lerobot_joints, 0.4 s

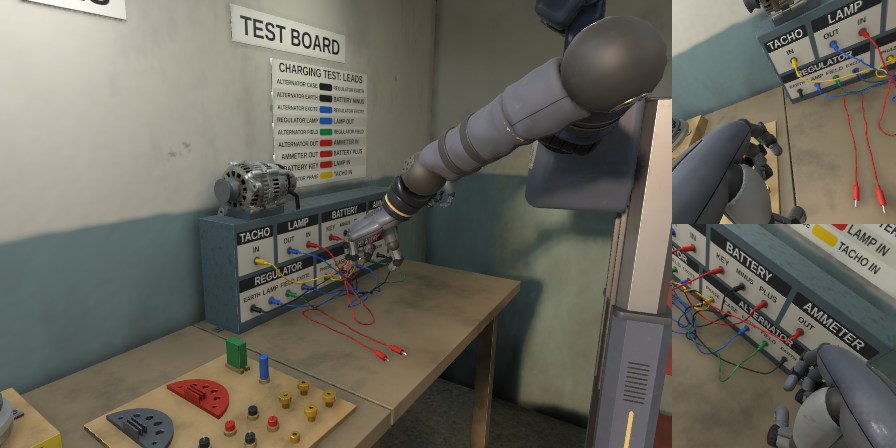R joints 35 99 -59 134 52 -35 60, 398 -331 239, 0 21 -98, 100 0 0, 8, tips 17 30 106, 18 64 108, 6 43 74, -10 40 66, -21 39 60. L joints 19 101 -45 134 49 -32 66, 398 332 238, 0 -21 -98, -100 -1 0, 42, tips 15 -8 118, 15 -85 118, 6 -44 75, -10 -40 66, -21 -39 59. Torso joints 812. Base. Camera 144 1113 496, 38 -90 -21, -92 -39 0
{"right_j1.pos": 35.2, "right_j2.pos": 98.7, "right_j3.pos": -59.0, "right_j4.pos": 133.8, "right_j5.pos": 52.3, "right_j6.pos": -34.8, "right_j7.pos": 60.4, "right_grip.pos": 9, "right_thumb_x.pos": 17.3, "right_thumb_y.pos": 30.1, "right_thumb_z.pos": 106.4, "right_index_x.pos": 17.6, "right_index_y.pos": 63.8, "right_index_z.pos": 107.6, "right_middle_x.pos": 6.4, "right_middle_y.pos": 43.2, "right_middle_z.pos": 74.0, "right_ring_x.pos": -9.9, "right_ring_y.pos": 40.1, "right_ring_z.pos": 66.0, "right_little_x.pos": -21.5, "right_little_y.pos": 39.4, "right_little_z.pos": 59.6, "left_j1.pos": 19.2, "left_j2.pos": 100.7, "left_j3.pos": -45.1, "left_j4.pos": 133.8, "left_j5.pos": 49.2, "left_j6.pos": -32.4, "left_j7.pos": 65.8, "left_grip.pos": 43, "left_thumb_x.pos": 14.6, "left_thumb_y.pos": -8.0, "left_thumb_z.pos": 117.8, "left_index_x.pos": 15.3, "left_index_y.pos": -85.4, "left_index_z.pos": 118.2, "left_middle_x.pos": 6.5, "left_middle_y.pos": -43.8, "left_middle_z.pos": 74.6, "left_ring_x.pos": -10.0, "left_ring_y.pos": -40.3, "left_ring_z.pos": 65.8, "left_little_x.pos": -21.2, "left_little_y.pos": -39.2, "left_little_z.pos": 59.4, "t1.pos": 812.3, "forward.pos": 0.0, "left.pos": 0.0, "turn_left.pos": 0.0}

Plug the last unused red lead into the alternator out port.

{"right_j1.pos": 35.0, "right_j2.pos": 96.4, "right_j3.pos": -58.9, "right_j4.pos": 134.6, "right_j5.pos": 50.1, "right_j6.pos": -36.5, "right_j7.pos": 61.4, "right_grip.pos": 10, "right_thumb_x.pos": 17.1, "right_thumb_y.pos": 30.0, "right_thumb_z.pos": 106.4, "right_index_x.pos": 17.6, "right_index_y.pos": 64.8, "right_index_z.pos": 107.6, "right_middle_x.pos": 6.3, "right_middle_y.pos": 43.4, "right_middle_z.pos": 73.5, "right_ring_x.pos": -9.9, "right_ring_y.pos": 40.0, "right_ring_z.pos": 65.8, "right_little_x.pos": -21.1, "right_little_y.pos": 39.5, "right_little_z.pos": 59.4, "left_j1.pos": 19.2, "left_j2.pos": 100.6, "left_j3.pos": -45.0, "left_j4.pos": 133.8, "left_j5.pos": 49.2, "left_j6.pos": -32.4, "left_j7.pos": 65.7, "left_grip.pos": 43, "left_thumb_x.pos": 14.7, "left_thumb_y.pos": -8.0, "left_thumb_z.pos": 117.8, "left_index_x.pos": 15.1, "left_index_y.pos": -85.6, "left_index_z.pos": 117.8, "left_middle_x.pos": 6.5, "left_middle_y.pos": -43.9, "left_middle_z.pos": 74.2, "left_ring_x.pos": -10.1, "left_ring_y.pos": -40.6, "left_ring_z.pos": 65.8, "left_little_x.pos": -20.9, "left_little_y.pos": -39.1, "left_little_z.pos": 59.4, "t1.pos": 812.3, "forward.pos": 0.0, "left.pos": 0.0, "turn_left.pos": 0.0}
